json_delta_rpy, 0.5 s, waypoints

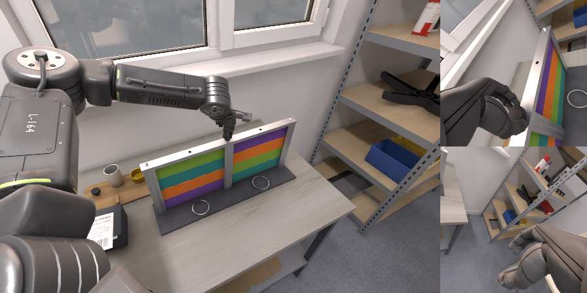R 502 -333 392, 0 0 -100, 100 10 -1, 40, tips 13 12 105, 20 66 105, 5 65 105, -8 34 55, -18 33 50. L 560 320 261, -1 0 -100, -95 -32 1, 22, tips 15 -22 104, 20 -57 104, 5 -57 105, -8 -34 53, -18 -33 48. Base. Head 34 41. Camera 122 48 668, 62 42 -66, 57 -82 0

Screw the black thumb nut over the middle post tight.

{"right": {"position": {"x": 0.4, "y": -0.2, "z": -0.1}, "thumb": {"thumb_x": 0.1, "thumb_y": 0.1, "thumb_z": 0.0}, "index": {"index_x": 0.0, "index_y": -0.1, "index_z": 0.0}, "middle": {"middle_x": 0.0, "middle_y": 0.1, "middle_z": 0.0}, "ring": {"ring_x": 0.0, "ring_y": 0.0, "ring_z": -0.2}, "little": {"little_x": 0.4, "little_y": -0.1, "little_z": -0.6}}, "left": {"position": {"x": 1.1, "y": 1.1, "z": 0.4}, "rotation": {"roll": -0.1, "pitch": -0.5, "yaw": -61.4}, "grip": 0.09, "thumb": {"thumb_x": -1.6, "thumb_y": -16.0, "thumb_z": -5.0}, "index": {"index_x": -1.3, "index_y": 6.8, "index_z": -0.9}, "middle": {"middle_x": 0.0, "middle_y": 8.3, "middle_z": -2.6}, "ring": {"ring_x": 0.0, "ring_y": 0.0, "ring_z": -3.2}, "little": {"little_x": 0.3, "little_y": -0.7, "little_z": -2.9}}, "base": {"forward": 0.0, "left": 0.1, "turn_left": 0.0}, "head": {"pan": -0.1, "tilt": 0.0}}
